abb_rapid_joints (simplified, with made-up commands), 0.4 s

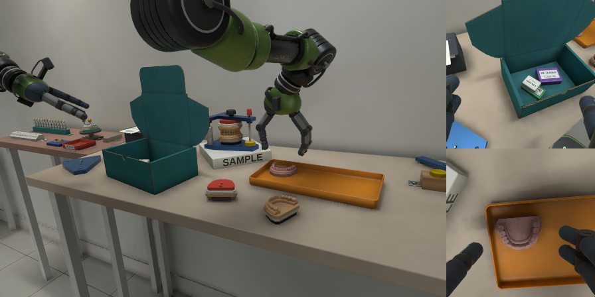R joints 37 11 75 40 -93 74, 481 -433 77, 6 -3 -100, -39 -92 0, 83, tips 0 -51 146, 12 50 147, -12 50 147. L joints 10 -9 101 63 -111 16, 441 87 189, 46 -68 -57, -83 -56 0, 126, tips 0 75 145, 12 -74 147, -12 -74 147. Torso joints 827. Base. Camera -228 -404 287, 94 17 -29, 16 -99 -6
T_ROB_R: MoveAbsJ [37.0,11.1,75.5,39.5,-93.2,74.4], v10, fine, tool0;
T_ROB_R: g_MoveTo 83.5;
T_ROB_R: Set_thumb [0.0,-50.9,145.6];
T_ROB_R: Set_index [11.5,49.7,146.8];
T_ROB_R: Set_middle [-11.5,49.7,146.6];
T_ROB_L: MoveAbsJ [10.5,-9.2,101.2,63.0,-110.7,15.8], v10, fine, tool0;
T_ROB_L: g_MoveTo 126.1;
T_ROB_L: Set_thumb [0.0,75.2,145.4];
T_ROB_L: Set_index [11.5,-74.1,146.5];
T_ROB_L: Set_middle [-11.5,-74.1,146.5];
Set_torso [827.3];
Set_base [0.0,0.0,0.0];

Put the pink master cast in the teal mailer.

T_ROB_R: MoveAbsJ [37.5,12.1,70.5,39.4,-90.5,71.6], v50, fine, tool0;
T_ROB_R: g_MoveTo 72.4;
T_ROB_R: Set_thumb [0.0,-45.9,145.6];
T_ROB_R: Set_index [11.5,44.7,146.8];
T_ROB_R: Set_middle [-11.5,44.7,146.5];
